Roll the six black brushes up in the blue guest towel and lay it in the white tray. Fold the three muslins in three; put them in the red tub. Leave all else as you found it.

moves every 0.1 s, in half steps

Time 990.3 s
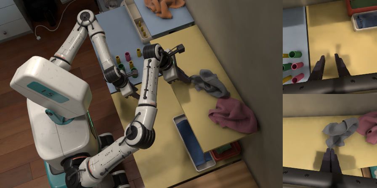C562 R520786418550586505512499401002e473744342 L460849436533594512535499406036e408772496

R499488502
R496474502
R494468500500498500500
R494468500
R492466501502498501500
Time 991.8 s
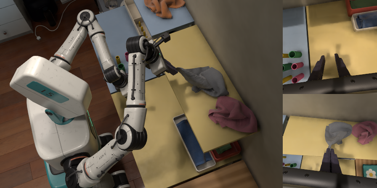C562 R504762414547587515530500405002e467734336 L460848436533594512535499406036e408772496

R446484480499480504500
R449492480497480503500
R452500480497480503500
R452506480498480506500e504498464
R453512478498478506500
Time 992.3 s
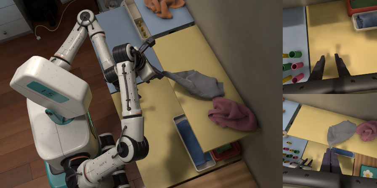C562 R491761409541589522547500412002e468733326 L460849436533594512535499406036e408772496

R454518477496478505500
R454522477496480505500
R457526477496480505500
R460526476496480505500
R463526479498480506500
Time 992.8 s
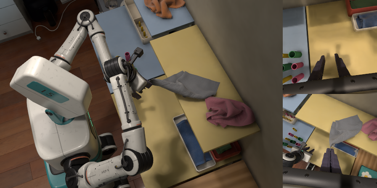C562 R479767402534590526564499423002e471736317 L460849436533594512535499406036e408772496

R464526480499480504500
R469526481497480503500
R470528483497482503500
R473530485497484503500e508512478
R477530483499484502500
